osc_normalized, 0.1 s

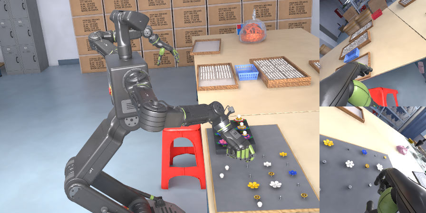R 365 -486 64, -1 1 -100, 62 -79 -1, 26, tips 17 19 107, 16 75 108, 6 43 74, -10 40 66, -21 39 60. L 313 455 254, 0 0 -100, -100 0 0, 96, tips 15 12 123, 21 -106 124, 4 -106 125, -13 -107 122, -28 -104 102. Base. Camera -154 -1725 815, 17 92 -35, 97 -21 -9

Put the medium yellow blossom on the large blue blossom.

[-0.011, -0.144, -0.030, -0.007, -0.002, 0.056, 0.46, 0.000, 0.000, 0.000, 0.000, 0.000, 0.000, 0.000, 0.000, 0.000, 0.000, 0.000, 0.000, 0.000, 0.000, 0.000, 0.000, 0.000, 0.000, 0.000, 0.000, 0.000, -1.00, 0.000, 0.000, 0.000, 0.000, 0.000, 0.000, 0.000, 0.000, 0.000, 0.000, 0.000, 0.000, 0.000, 0.000, 0.000, 0.000, 0.000, 0.000]
